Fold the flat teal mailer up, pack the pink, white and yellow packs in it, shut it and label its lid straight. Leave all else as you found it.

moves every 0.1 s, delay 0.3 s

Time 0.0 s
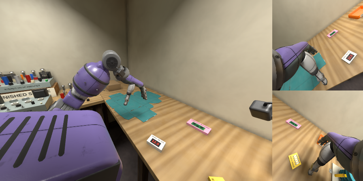C521 R573557278500600500584500554096t515488623i521606624m504606625r487607622e590519199 L497551352500600500416500446096t515512623i521394624m504394625r487393622e422553327 E558521

hold
E491504
E468514
E435528
E400544
E372556
E358562
E358562
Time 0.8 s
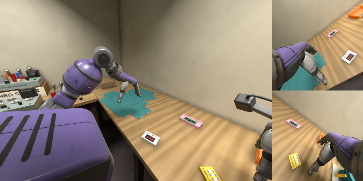C525 R565556288500600500576500565096t515488623i521606624m504606625r487607622e593518213 L478550351500600500424500435096t515512623i521394624m504394625r487393622e409551315 E549525

E372556
E400544
E436528
hold
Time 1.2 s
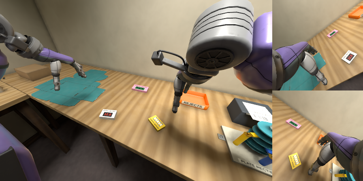C537 R527551315500600500535500594096t515488623i521606624m504606625r487607622e587512262 L421545329500600500465500406096t515512623i521394624m504394625r487393622e377546264 E521537

hold
hold
hold
hold
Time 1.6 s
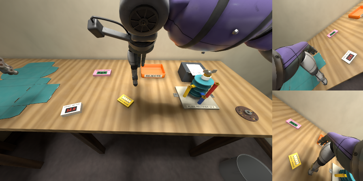C546 R495547322500600500502500600096t515488623i521606624m504606625r487607622e570509293 L391542299500600500498500400096t515512623i521394624m504394625r487393622e372543223 E501546

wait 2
R500496500e499505502 L500496500e500498501
R500489500e497508504 L500489500e500494502
R500481500e495505504 L500481500e501486503
R500475500501500500500e494499502 L500475500501500500500e500480503
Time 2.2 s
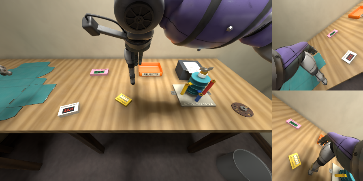C546 R494547322500600500500500600096t515488623i521606624m504606625r487607622e569510294 L390541298500600500500500400096t515512623i521394624m504394625r487393622e372543221 E500546

R500471500e493496501 L500471499e499476503
R500478499e494495501 L500478499e500480502
R500478500e495492500 L500478500e500480501
R500479500e496490499 L500479500e500480500
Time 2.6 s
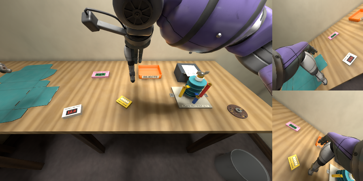C546 R494544323500600501500499600096t515488623i521606624m504606625r487607622e567518297 L390539299500600501500501400096t515512623i521394624m504394625r487393622e372543224 E500546

R500479500e496490499 L500479500e500480500
R500482500e496491498 L500482500e500482500
R500481500e496490498 L500482500e501481499
R500479500e495490497 L500479500e501478499
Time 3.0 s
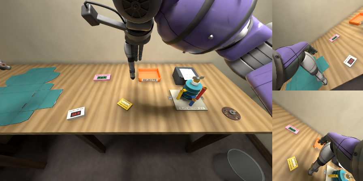C546 R494544325500600501500499600096t515488623i521606624m504606625r487607622e566522298 L390538300500600501500501400096t515512623i521394624m504394625r487393622e372543226 E500546

R500479500e494491496 L500479500e501478499
R500485501e495494495 L500484501e501481499
R500493501e494503496 L500492501499500500500e501489499
R500500501499500500500e494509499 L500499501e501496501
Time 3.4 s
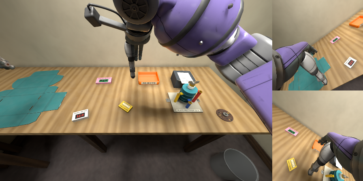C546 R494545328500600501500499600096t515488623i521606624m504606625r487607622e563528300 L390540303500600501500501400096t515512623i521394624m504394625r487393622e372544229 E500546

Re496508500
hold
hold
R500500499
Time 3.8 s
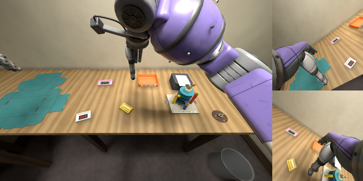C546 R494548330500600500500500600096t515488623i521606624m504606625r487607622e562534301 L390543305500600500500500400096t515512623i521394624m504394625r487393622e372545230 E500546

hold
B500502500
B500504501
B500507501
B500510501
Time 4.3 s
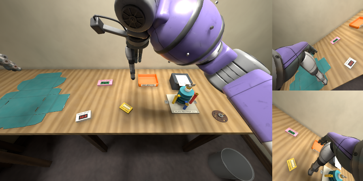C546 R494548330500600500500500600096t515488623i521606624m504606625r487607622e561535301 L390543305500600500500500400096t515512623i521394624m504394625r487393622e372546231 E500546

B500513501
B500515502
B500517502
B500519502
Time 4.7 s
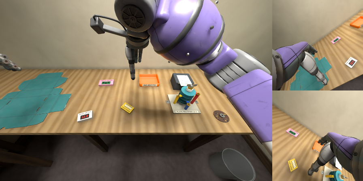C546 R494548330500600500500500600096t515488623i521606624m504606625r487607622e561535301 L390543305500600500500500400096t515512623i521394624m504394625r487393622e372546231 E500546

B500521502
B499523503
B499526503
B500528504
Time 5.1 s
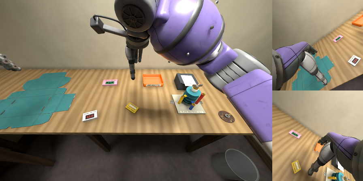C546 R494548330500600500500500600096t515488623i521606624m504606625r487607622e561535301 L390542305500600500500500400096t515512623i521394624m504394625r487393622e372546231 E500546

B500530504
B500531504
B500533503
B500535504
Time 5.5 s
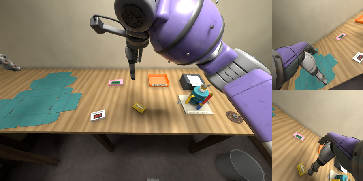C546 R494548330500600500500500600096t515488623i521606624m504606625r487607622e561535301 L390542305500600500500500400096t515512623i521394624m504394625r487393622e372546231 E500546

B499536504
B499538505
B499538505
B500539505
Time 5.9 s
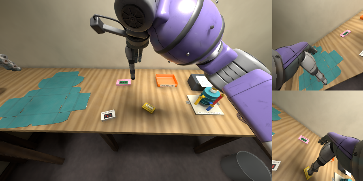C546 R494548330500600500500500600096t515488623i521606624m504606625r487607622e561535301 L390542305500600500500500400096t515512623i521394624m504394625r487393622e372546231 E500546

B500541505
B500542505
B499543505
B499544505
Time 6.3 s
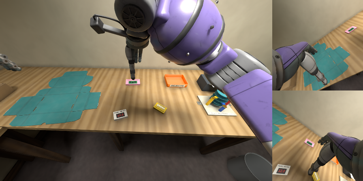C546 R494548330500600500500500600096t515488623i521606624m504606625r487607622e561535301 L390542305500600500500500400096t515512623i521394624m504394625r487393622e372546231 E500546

B499542505
B500542505
B500543505
B500544505
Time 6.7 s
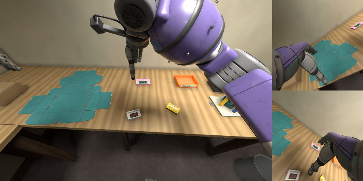C546 R494548330500600500500500600096t515488623i521606624m504606625r487607622e561535301 L390543305500600500500500400096t515512623i521394624m504394625r487393622e372545231 E500546

B499543505
B499542505
B500542505
B500541505
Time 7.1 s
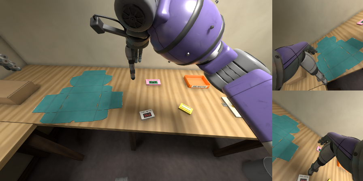C546 R494548330500600500500500600096t515488623i521606624m504606625r487607622e561535301 L390542305500600500500500400096t515512623i521394624m504394625r487393622e372545230 E500546

B500540505
B499539504
B499537504
B499535504
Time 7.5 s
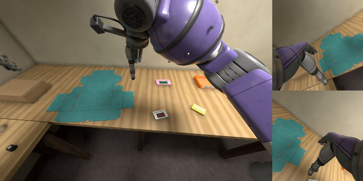C546 R494548330500600500500500600096t515488623i521606624m504606625r487607622e561535301 L390542305500600500500500400096t515512623i521394624m504394625r487393622e372546231 E500546

B500535505
B500533504
B500531504
B500529503
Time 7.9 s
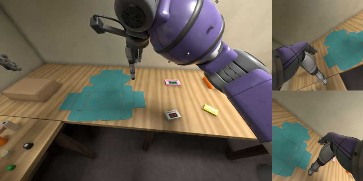C546 R494548330500600500500500600096t515488623i521606624m504606625r487607622e561535301 L390542305500600500500500400096t515512623i521394624m504394625r487393622e372546231 E500546

B500527503
B500525503
B500524503
B500521502
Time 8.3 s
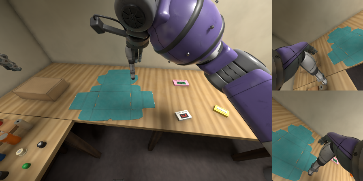C546 R494548330500600500500500600096t515488623i521606624m504606625r487607622e561535301 L390542305500600500500500400096t515512623i521394624m504394625r487393622e372545231 E500546

B499519502
B499516502
B500514502
B500511501
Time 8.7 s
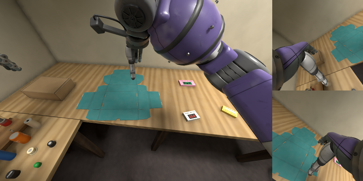C546 R494548330500600500500500600096t515488623i521606624m504606625r487607622e561535301 L390543305500600500500500400096t515512623i521394624m504394625r487393622e372545230 E500546

B500509501
B500506501
B500504501
hold
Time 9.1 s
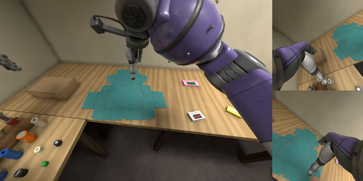C546 R494548330500600500500500600096t515488623i521606624m504606625r487607622e561535301 L390543305500600500500500400096t515512623i521394624m504394625r487393622e372546231 E500546

hold
hold
R509509504499498500500e517497496 L507510509499502500500t500499500i500501500m500501500r500501500
R519518509499495500500e531494492 L513521520498505500500t500494501i500506501m500507500r500507500
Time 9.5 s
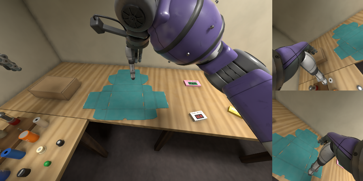C546 R494548330500600500500500600096t515488623i521606624m504606625r487607622e561534301 L390543305500600500500500400096t515512623i521394624m504394625r487393622e372545231 E500546

R529527514498493500500e542499487 L520531530498507501500t500491501i500511501m500512500r500512500
R533532516497491499500e541510484 L524534534498508501500t500492501i500507501m500512500r500512500
R534533516497491499500e537516482 L524535534498508501500t500494500i500505500m500505500r500505500
R533532516497492500500 L521535533498508500500i500501500m500499500r500503500e502419508
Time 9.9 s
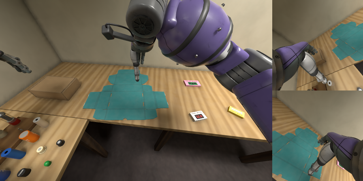C546 R499553332500600499496501600096t515488623i521606624m504606625r487607622e567533299 L393548311500600498495498400094t515508624i521399625m504398625r488398622e372544231 E500546

R534533516497492500500 L521537534498508500500t500491501i500505500m500502500
R535533517498491500500e526521480 L524538536498508500500t500498500i500501500m500501500r500501500
R536535518498490499500 L526539538498508500500t500495500i500502500e522467553
R535535518497491499500 L526539538498509500500t500502500m500501500
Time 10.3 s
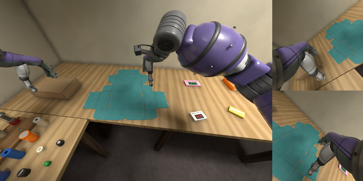C546 R513566338502600495484506599096t515488623i521606624m504606625r487607622e583539292 L402562324498600494484494401079t515500624i521406626m504405625r488407622e371521232 E500546

R535535517497491499500 L526539538499509500500
R535536517497491500500 L526539538499509500500
R535536516498491500500 L526539537498509500500
R533538516498492499500 L525540536498509500500
